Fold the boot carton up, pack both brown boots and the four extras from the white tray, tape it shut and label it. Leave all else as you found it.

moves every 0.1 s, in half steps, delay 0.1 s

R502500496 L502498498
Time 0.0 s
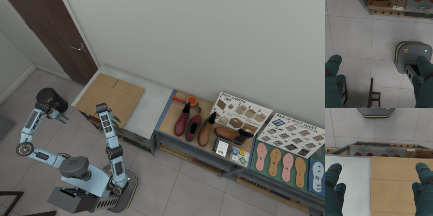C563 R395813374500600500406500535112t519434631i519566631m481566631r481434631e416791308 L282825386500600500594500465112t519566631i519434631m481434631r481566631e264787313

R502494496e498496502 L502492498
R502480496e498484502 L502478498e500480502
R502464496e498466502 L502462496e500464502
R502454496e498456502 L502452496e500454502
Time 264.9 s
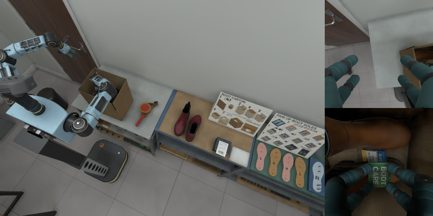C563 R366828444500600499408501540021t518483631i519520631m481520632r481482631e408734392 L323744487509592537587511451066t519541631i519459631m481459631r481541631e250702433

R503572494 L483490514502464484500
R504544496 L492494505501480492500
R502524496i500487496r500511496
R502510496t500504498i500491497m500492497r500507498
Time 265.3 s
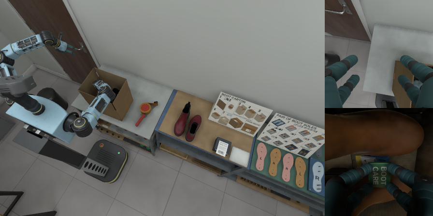C563 R366843444500600499408500540021t518483631i519520631m481520632r481482631e403745392 L319742491510591541597500476066t519541631i519459631m481459631r481541631e247703432

Rt500497500i500499499m500500499r500499500
R502500498t500492500i500505500m500505499r500493500
Rt500492500i500506500m500507500r500492500
Rm500506500
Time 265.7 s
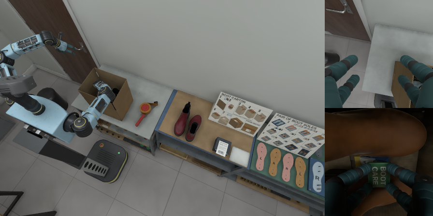C563 R367844444500600500408500540027t518478631i519521631m481521631r481479631e403745392 L319742491510591541597500477066t519541631i519459631m481459631r481541631e247703432

hold
Rr500499500
hold
R500492496
R500482496
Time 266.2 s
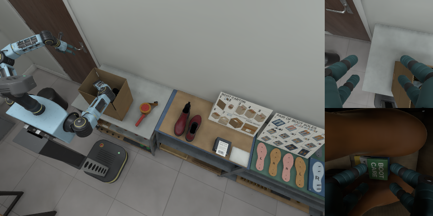C563 R367844444500600500408500540035t518474631i519525631m481526631r481474631e403745392 L319742491509591541597500477066t519541631i519459631m481459631r481541631e247703432

R502458496
R502434498
R502402498e525434505
R502374498
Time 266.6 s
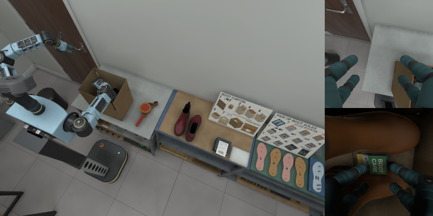C563 R367834444500600500408500540035t518474631i519525631m481526631r481474631e407738392 L319742491509591541597500477066t519541631i519459631m481459631r481541631e247703432

R500352496
R500338496e531406489
R500332496e525410485
R502330498e518412482
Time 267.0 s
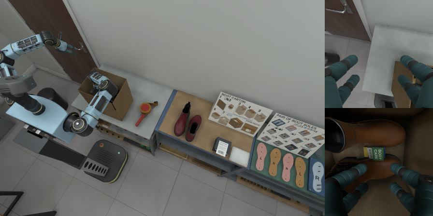C563 R367807444500600501408500540035t518474631i519525631m481526631r481474631e413722390 L319742491510591541597500477066t519541631i519459631m481459631r481541631e247703432

R506336497498504504500e520424478
R512342499499510508500t500505500i500495500m500495500r500505500
R524358501498524518500
R539374504497536530500i500495500
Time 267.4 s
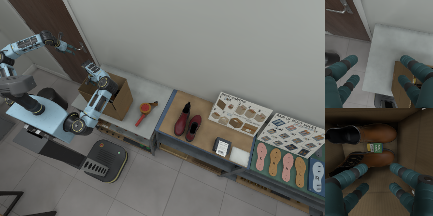C563 R368780444496600501411496545029t518478631i519523631m481523631r481477631e418709385 L319742491510591541597500477066t519541631i519459631m481459631r481541631e247703432

R557396508495552543500t500505500i500495500m500495500r500504500e565490451
R570412511494564553500i500495500m500496500r500504500e572504444
R578428512488570560500t500505500i500495500m500496500r500504500e570518444
R580438511483570562500t500505500i500495500m500496500r500504500
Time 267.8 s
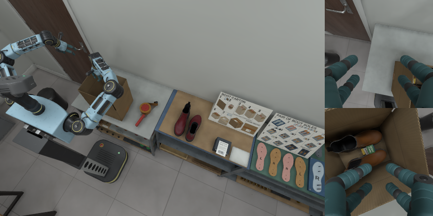C563 R378764447469595504436476573018t518483631i519517631m481518631r481482631e430709376 L319742491510591541597500477066t519541631i519459631m481459631r481541631e247703432

R578448512475568563500t500505500i500495500m500496500r500504500
R578454514471566564500t500505500i500495500m500496500r500504500
R576464514465562564500t500505500i500495500m500496500r500504500
R576470514461558565500t500505500i500495500m500496500r500504500
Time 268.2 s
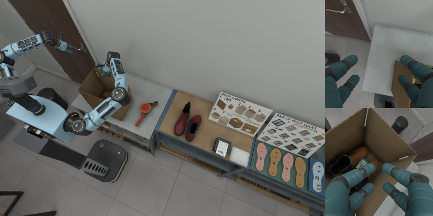C563 R389756449441580508474472593008t518488631i519512631m481514631r481486631e437714370 L319742491509591541597500477066t519541631i519459631m481459631r481541631e247703432

R570478511460548561500t500505500i500495500m500496500r500504500e510556499
R561484509464540554500t500505500i500495500m500496500r500504500e504562502
R545490505470530541500t500504500i500495500m500496500r500504500e499554510
R530496503479520530500m500496500r500504500e497542508
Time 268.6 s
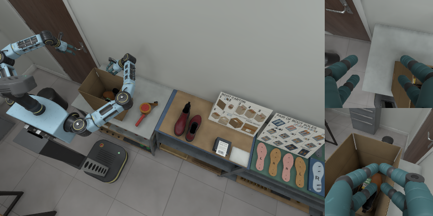C563 R401751452418556513511494599000t518494631i519507632m481509631r481491631e440725368 L319742491509591541597500477066t519541631i519459631m481459631r481541631e247703432

R514498500488510517500t500501499i500498499m500500501r500499500e495526509 Le504496500
Rt500505498i500493497m500496498r500504498
Rm500496498r500504498
R498500496
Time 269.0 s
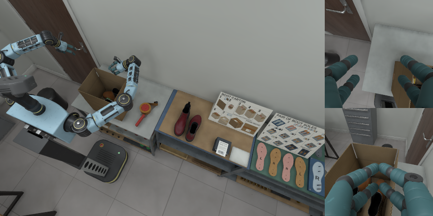C563 R403751452414550513516500599000t518494631i519507632m481507630r481493630e440728368 L319742491509591541597500477066t519541631i519459631m481459631r481541631e247702432

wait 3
Rt500504498m500497499
R497500494i500494497 L502498496
Rt500503498
hold
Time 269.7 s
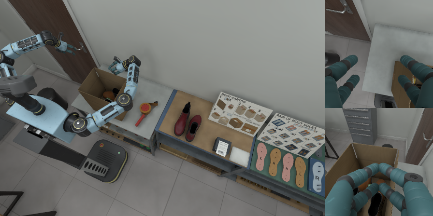C563 R403751452414550513516500599000t518495631i519507632m481507630r481493630e440728368 L319742491509591541597500477066t519541631i519459631m481459631r481541631e247702432

hold
Ri500495498
hold
Rt500503499 B497499495
B489498482
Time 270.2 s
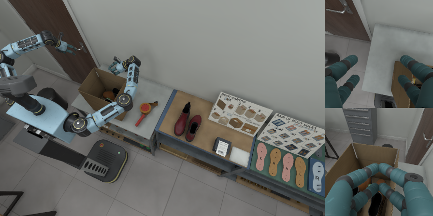C563 R403751452415550514516501599000t518494631i519507631m481507630r481493630e440728367 L320742491510591541597500476066t519541631i519459631m481459631r481541631e247702432

L499498494 B479496463
L500494486502500500500 B470495448
Rt500503499i500496498 B465495440
B465495441
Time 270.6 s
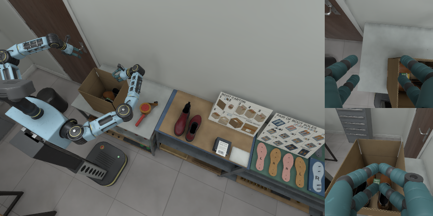C563 R416751428417550525529501596000t518494631i519507631m481507630r481493630e441728339 L338742478515591539593500463066t519541631i519459631m481459631r481541631e257702430

Rt500502499 B471496449
B480497464
B491498483
hold
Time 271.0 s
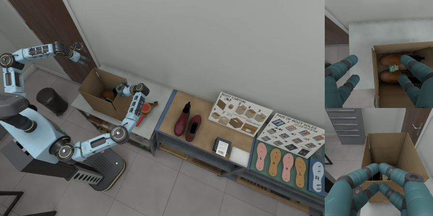C563 R423751406421550535540500592000t518494631i519507631m481507630r481493630e437728318 L352741465519591538588501453066t519541631i519459631m481459631r481541631e267702428

Ri500496498
hold
hold
hold
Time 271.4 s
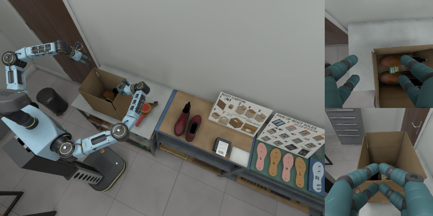C563 R423752410420550534540501592000t518494631i519507631m481507630r481493630e438728318 L352743468519591537588500453066t519541631i519459631m481459631r481541631e266702428

hold
hold
hold
hold
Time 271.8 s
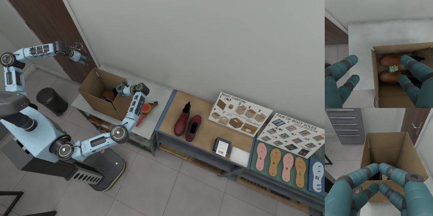C563 R423751408420550534540500592000t518494631i519507631m481507630r481493630e437728318 L352742466519591537588500453066t519541631i519459631m481459631r481541631e267702428

hold
hold
R497496492
R497500494 L497500494
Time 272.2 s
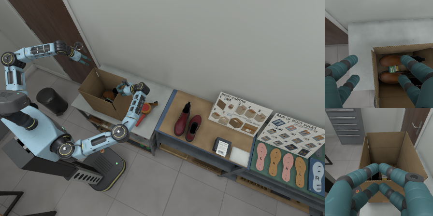C563 R423751408420550534540500592000t518494631i519507631m481507630r481493630e438728318 L352742467519591537588500453066t519541631i519459631m481459631r481541631e266702428

R498512498e497514508 L498512498e506512501
R498528500i500497498e497528508 L500528500e506528501
R498544500e497544506 L500544500e506544501
R498556498e498554504 L500556498e504554502
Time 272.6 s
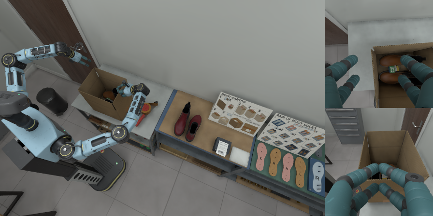C563 R423755408420550534540500592000t518494631i519507631m481507630r481493630e437732318 L352746467519591537588500453066t519541631i519459631m481459631r481541631e267706428

R498564496e498560504 L498564496e502560502
R497560494t500501499e498560504 L498560496e502560502
R498558496e497558506 L498558496e504558502
R498556496e497558506 L498556498e504556502
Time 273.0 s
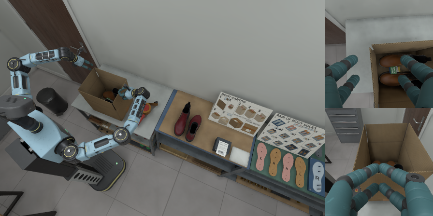C563 R423766408420550534540500592000t518494630i519507630m481507630r481493630e438742318 L352757467520591537588500453066t519541631i519459631m481459631r481541631e266716428

R498554498t500502499e497556506 L498554498e504554502
R498548498e497552506 L498548498e504552502
R500546496e497550506 L498546498e504550502
R500544496e499548506 L498544498e506548501
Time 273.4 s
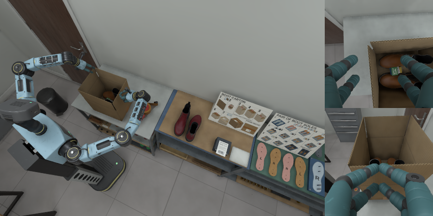C563 R423775408420550534540500592000t518494630i519507630m481507630r481493630e437751318 L352766467519591537588500453066t519541631i519459631m481459631r481541631e266725428

R498546496e499548506 L500546496e506548499
R498540498e497548506 L500540496e506548499
R498530498e497538506 L500530498e506538499
hold
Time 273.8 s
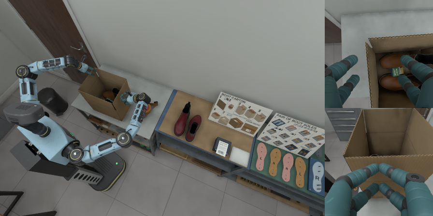C563 R423782408420550534540500592000t518494630i519507630m481507630r481493630e437759318 L352773467519591537588500453066t519541631i519459631m481459631r481541631e267733428

R498504496
Ri500496499 L498500496
hold
hold
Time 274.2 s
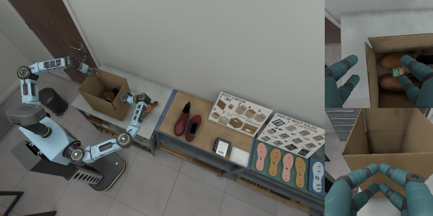C563 R423783408420550534540500592000t518494630i519507631m481507630r481493630e438760318 L352774467519591537588500453066t519541631i519459631m481459631r481541631e267734428

hold
R496502500 L500508498
R492506503 L500520498
R487512505e496516515 L500540498
R483518510e494520515 L500554498
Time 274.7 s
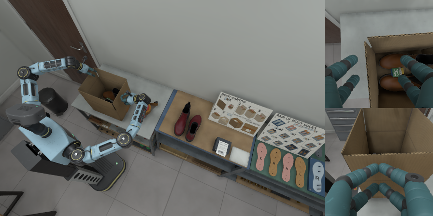C563 R422784409420550534540500592000t518494630i519507631m481507630r481493630e437761319 L352776467519591537588500453066t519541631i519459631m481459631r481541631e267735429

R475520513 L504562498500498500500
R468518518 L511560495
R456514519502498500500 L521548490
R450510520 L533530484
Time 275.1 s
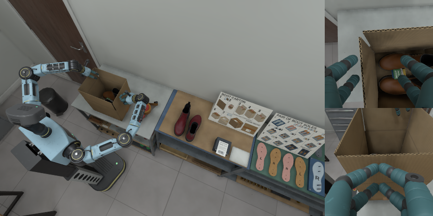C563 R418787412420550534540500592000t518494630i519507631m481507630r481493630e436763320 L353786467519591538589501454066t519541631i519459631m481459631r481541631e268738430

R444510522 L542516479
R440510523500500500500 L548510477500502498500
R440514523 L550512475500506498500i500502500
R442518522t500508496i500487493m500488494r500512494 L550516475i500503500m500502500e546496501
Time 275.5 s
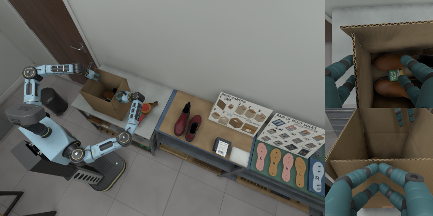C563 R409789416420550534539500592000t518494630i519506631m481507630r481493630e435765323 L360790464519591538589500454069t519541631i519456631m481456631r481541631e275738431

R446522520t500515492i500478487m500479488r500521489 L548522475500508500500i500504500m500504500
R452524517t500520489i500471481m500473482r500527483 L546526475500508500500i500505500m500506501
R459526512t500521487i500469478m500471479r500529480e492508517 L544532475500508498500m500508501
R465526510t500521488m500471480e492508515 L540536478500508498500i500504500m500509501
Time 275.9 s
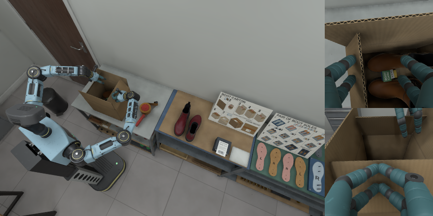C563 R400793419420550534539500592000t518495629i519505630m481505629r481495629e434767325 L368793460520591537586501450067t519541631i519458631m481453631r481541631e282738431

R469528509e492510515 L534542480500508498500m500511501
R471528509e491512513 L530546481500508498500i500499500m500513501
R473528507 L524546483498506496500m500514500
R477528507t501522488i500468478m500472480 L521544486497506494500t500502500i500496500m500513501r500503500
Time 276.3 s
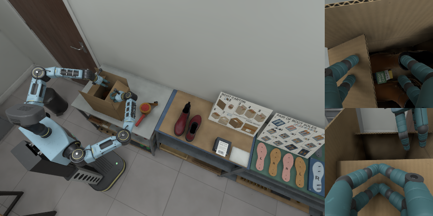C563 R396797421420550534539500592000t518496629i519505630m481505629r481495629e433768326 L374800457522591536584501446065t519541631i519460631m481453631r481541631e287740431

R480528504 L515536490495504492500m500512500
R482528504t500518489i500472481m500475483r500524483 L511528493495502490500t500505500i500495500m500507501r500505500
R484528504t500512493i500480488m500484490r500516490 L508516495493502487500i500496500
R486528503t500505497i500489494m500493496r500506496 L504506496493500487500t500505500i500495500m500501501r500505500
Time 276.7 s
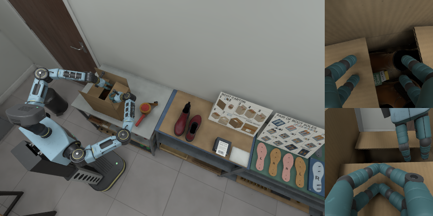C563 R393801422420550534539500592000t518496630i519506630m481505629r481495629e432771327 L377806455526591533583497444072t519544631i519456631m481459631r481544631e287743432

R488524503t500499500i500497499m500501500r500498500 L502500496493500487500i500496500m500498501
R492520503m500502500 L502498496493500489500t500504500i500495500m500496500r500505500
R494516501i500498498 L504498496t500504500i500495500m500494500r500504500
Ri500497498 L504500496495500494500t500505500i500495500m500492500r500505500
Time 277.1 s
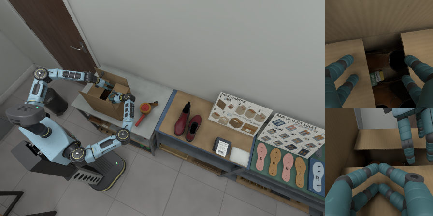C563 R392805423420550534539500592000t518493630i519507631m481506629r481493629e431772328 L378806454532590530582489444082t519549631i519451631m481455632r481549631e285744432

L504500496t500504500i500495500m500491500r500504500
R498510500 L504502498500500500500t500505500i500495500m500489499r500505500
L504502498i500495500m500488499r500505500
L504504496502500504500t500505500i500494500m500487498r500506500
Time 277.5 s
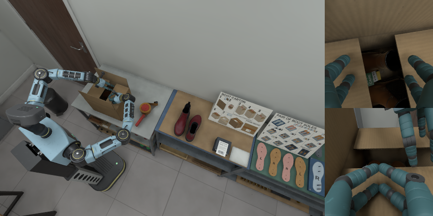C563 R391806423420550534539500592000t518493630i519507630m481507629r481493629e431773328 L380806453533590529582488444093t519555631i519446631m481447632r481554631e286744432

L504504496505500506500m500489498
Rm500499500 L504506496505500510500t500505500i500495500m500488498r500506500
R500496498r500501500 L506508495507500509500m500491498r500504500e532492495
R504488496 L504508496507500509500
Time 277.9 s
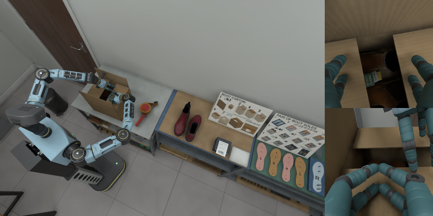C563 R391806423420550534539500592000t518493630i519507630m481507629r481493629e431773328 L381807453529591531582493444105t519560631i519440631m481434630r481561631e290744432

R513468493 L504508496507500509500i500499500m500498500
R521448486500502500500 L502506496505500508500m500501500
R528420481500504500500m500498500r500502500 Lm500502501
R531400472500508500500t500499501i500501501m500501502r500499502e524454465 Lm500504501
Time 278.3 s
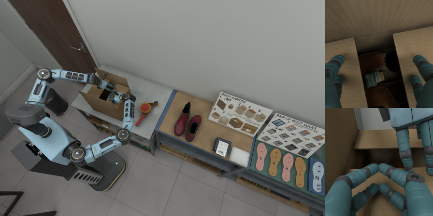C563 R394800422420550534540500592000t518493630i519507630m481507629r481493629e433769326 L381807452524591534583499444108t519562631i519438631m481431629r481562631e293743431

R531388467500512500500m500500502r500500502e527444455 Lm500505501
R524384459500516500500m500499501r500501501 Lm500506502
R506396447500520500500t500499500i500501500m500499500 L500504496502500500500m500507502
R489414437500522500500t500507496i500489494m500488494r500511494 Lm500508502r500499500
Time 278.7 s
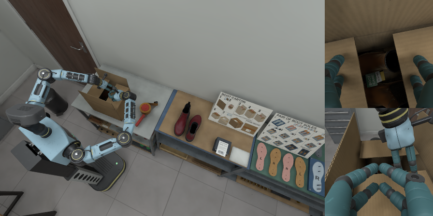C563 R399781416424550540547500588000t518492631i519508631m481508631r481492631e438760316 L381808452524591534583499444108t519562631i519438631m481432629r481562631e293743431

R472442429500522502500t500516491i500476486m500477486r500523486 Lm500509503
R464466429500522502500t500521487i500470478m500469478r500530478 Lm500510503
R463484442500516502500t500514492i500478486m500478486r500522486 Lm500510503
R469494457500512500500t500507496i500488493m500487493r500512493 Lm500510503
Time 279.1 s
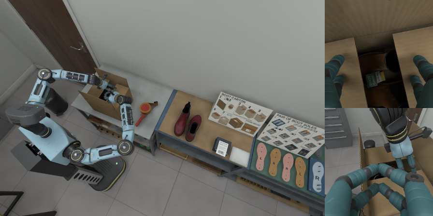C563 R394772405430550551559500581000t518495629i519505629m481505630r481495629e442757301 L381807452524591535583500444108t519562631i519438631m481434630r481562631e293743431

R481498476t500500499i500498498m500498498r500502498 Lm500510503
R491500489t500498501i500501500m500501500r500499500
Rt500499500i500501500m500500499 Lm500509502
Lm500508502
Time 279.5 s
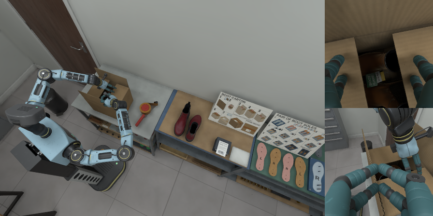C563 R391771401432550554562500579000t518492630i519507629m481507630r481493630e442757297 L381807452524591535583500444108t519562631i519438631m481438631r481562631e293743431

Rt500504498i500494497m500494497r500506497 L500504498500500500500m500508502
Rt500512493i500482489m500482489r500518489
Rt500519488i500472480m500472480r500528480
R500500500t500512493i500481488m500480488r500520488 Lm500506502
Rt500505498i500490495m500490495r500510495
Rt500498501i500501500m500499500r500500499
Rt500497502i500503501m500502501r500497501 Lm500505502r500499501
Rt500497501m500502500
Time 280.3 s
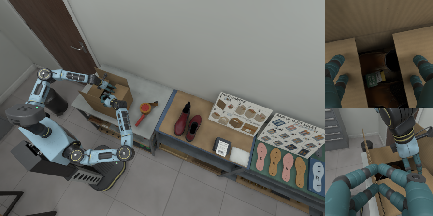C563 R392771401432550553562500579000t518492630i519507629m481507629r481492629e442757298 L381807452523591535583500444108t519562631i519438631m481439632r481562631e293743431

Rt500499500
Rt500508496i500488494m500488494r500512494 Lm500504501
Rt500517491i500476486m500476486r500524485
Rt500519489i500473481m500473481r500528481
Rt500513493i500480487m500480487r500521487 Lm500503501
Rt500507497i500489494m500489494r500512494
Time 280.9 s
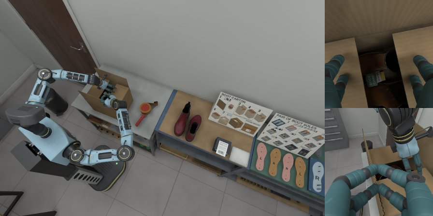C563 R392771401432550553562500579000t518494628i519505628m481505628r481494628e442757298 L381807452524591535583500444108t519562631i519438631m481439632r481562632e293743431

Rt501500500i500499499m500499499r500502499
Rt500497501i500504501m500504501r500497501 Lm500503501
Rt500497501i500503501
Lm500502501
Rt500509496i500487494m500487494r500513493 Lr500500499
Rt500518491i500476485m500475485r500525485
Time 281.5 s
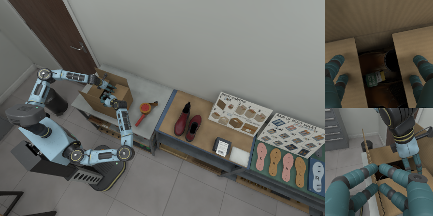C563 R392771401432550553562500579000t518492629i519506628m481507628r481493628e442757298 L381807452524591535583500444108t519562631i519438631m481439632r481561631e293743431

Rt500519489i500473482m500473482r500527482
Rt500512494i500483490m500483490r500518490 Lm500502500
Rt500505498i500492496m500492496r500508496
Rt500498501i500502501m500502501r500498501 Lr500501500
Rt500497501i500504501m500503501r500497501
Rt500497501i500503501m500503501r500497501 Lm500501500
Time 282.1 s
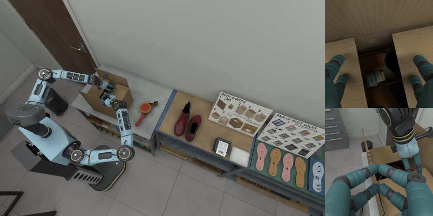C563 R392771401432550553562500579000t518492629i519507628m481507629r481493629e442757298 L382808452523591535583500444108t519562631i519438631m481439631r481562631e293743431

hold
Rt500509496i500487494m500487494r500513494
Rt500518491i500475485m500475485r500525485 Lr500500501
Rt500519488i500473481m500473481r500527481
Rt500512493i500483489m500482489r500518489 Lm500500501
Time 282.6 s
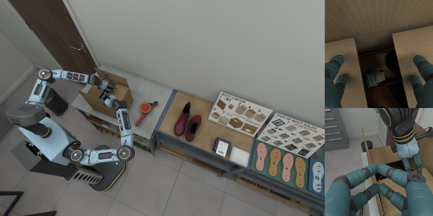C563 R392771401432550553562500579000t518494628i519504627m481505628r481495628e442757298 L381808452524591535583500444108t519562631i519438631m481439631r481562631e293743431

Rt500505498i500492496m500492496r500508496
Rt500498501i500502501m500502501r500498501
Rt500497501i500504501m500504501r500497501 Lr500501500
Ri500503501m500503501r500497501
Rt500499501
Rt500509496i500487493m500487493r500513493 Lr500501499
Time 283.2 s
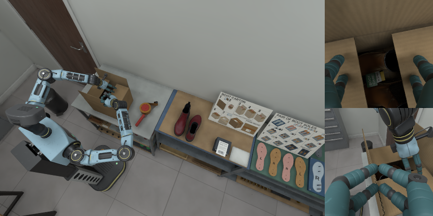C563 R392771401432550553562500579001t518491629i519508629m481508629r481491629e442757298 L382808452524591535583500444108t519562631i519438631m481438632r481562632e293743431

Rt500518491i500475485m500475485r500525485
Rt500519489i500473482m500473482r500527482 Lm500500499
Rt500513493i500480488m500480488r500520488
Rt500507496i500490494m500489494r500511494
R498502500t501500500i500499500m500499500r500501500
R498506498t500497502i500504502m500504502r500496502 Lm500499500
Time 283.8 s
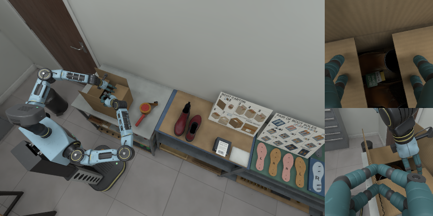C563 R392771401432550553562500579000t519494628i519505627m481505628r481494628e442757298 L382808452524591535583500444108t519562631i519438631m481438631r481562631e293743431

R496514498t500497501m500503501
R496518496
R498520500500500502500t500507497i500490495m500490495r500510495
R500520504t500516491i500478486m500477486r500523486
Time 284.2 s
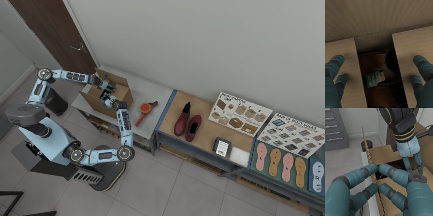C563 R392774401432550553562500579001t519491630i519508629m481508629r481491629e442758297 L382808452524591535583500444108t519562631i519438631m481438631r481562631e293743431

R503518514t500520489i500473482m500473482r500528481
R507514525t500513493i500481488m500481488r500519488e499500526 Lr500500501
R514512539t500506497i500490495m500490495r500510494
R518518550t500499501i500500501m500500501r500501500
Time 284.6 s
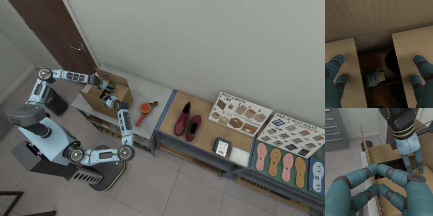C563 R393776404431549553561500579000t519494628i519504627m481505627r481495628e442759300 L382808452524591535583500444108t519562631i519438631m481438631r481563631e293742431

R523528560t500497502i500504502m500504502r500496502 Lm500500501
R525538566 Lr500499500
R525550566
R523560564t500507496i500490495m500490494r500506497 Lm500501500r500499499
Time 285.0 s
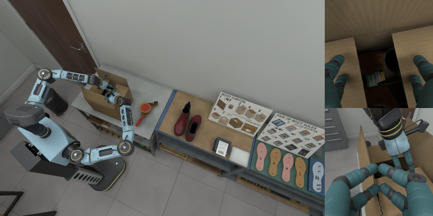C563 R397779414431549553561500579000t519491630i519508629m481509630r481495627e440761310 L381808452524591535583500444108t519562631i519438631m481437631r481563632e294742431

R522568556t500516491i500477486m500478485r500516489
R521574548t500519488i500473481m500472480r500519485e481528550
R518576538t500513493i500481488m500479487r500512492e483526544
R515578531t500506497i500490495m500489494r500502499 Lr500498501
